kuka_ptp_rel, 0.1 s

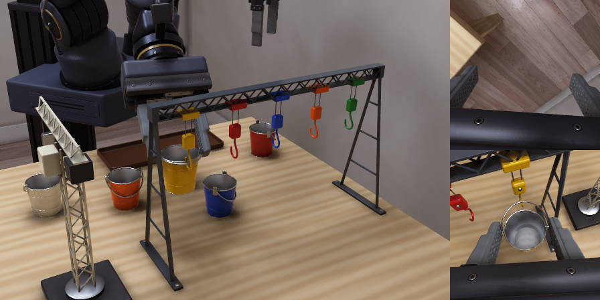R joints 26 20 -12 97 -83 19 -96, 481 -610 137, 45 -59 -67, -79 -61 0, 56. L joints -42 42 -4 80 -14 71 45, 442 -63 157, 0 0 -100, 0 100 0, 110. Torso joints 444. Camera 724 -1144 426, -29 85 -44, 94 33 2

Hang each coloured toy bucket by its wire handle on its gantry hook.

R: PTP_REL {A1 -0.14, A2 1.03, A3 -0.68, A4 -0.10, A5 -2.47, A6 -0.62, A7 2.83}
R: GRIP(53.0)
